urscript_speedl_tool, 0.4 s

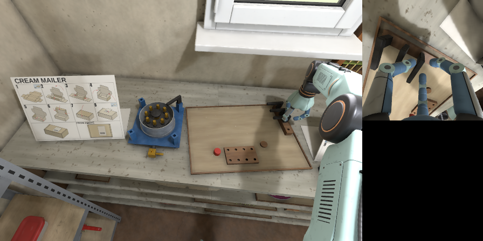R 508 637 493, 7 100 0, 5 0 -100, 34, tips 0 -25 147, 22 13 147, -22 13 146. Base. Camera 1545, 0 81 59, 100 0 0

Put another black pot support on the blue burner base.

speedl(in_tool([-0.003, -0.001, 0.027, -0.02, -0.01, -0.02]), a=5)
rq_move(214)
set_thumb([0.000, 0.012, -0.002])
set_index([-0.013, -0.008, -0.002])
set_middle([0.013, -0.008, -0.002])
set_base([0.000, 0.000, 0.000])
